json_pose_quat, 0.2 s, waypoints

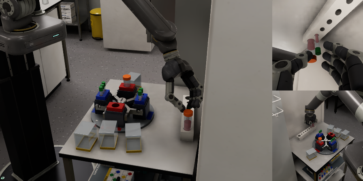R 789 189 965, 53 -16 -83, 43 90 9, 24, tips 0 -25 176, 30 23 178, 0 23 178, -30 23 178. Base. Camera 1343 -735 1637, -57 65 -50, 76 65 -2
{"arm": {"position": [0.789, 0.189, 0.965], "rotation": [0.287, 0.225, 0.931, -0.019], "gripper": 0.024, "thumb": [0.000, -0.025, 0.176], "index": [0.030, 0.023, 0.178], "middle": [0.000, 0.023, 0.178], "ring": [-0.030, 0.023, 0.178]}, "base": [0.000, 0.000, 0.000]}

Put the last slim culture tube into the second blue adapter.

{"arm": {"position": [0.789, 0.190, 0.954], "rotation": [0.288, 0.224, 0.931, -0.018], "gripper": 0.025, "thumb": [0.000, -0.024, 0.175], "index": [0.030, 0.022, 0.178], "ring": [-0.030, 0.022, 0.178]}}
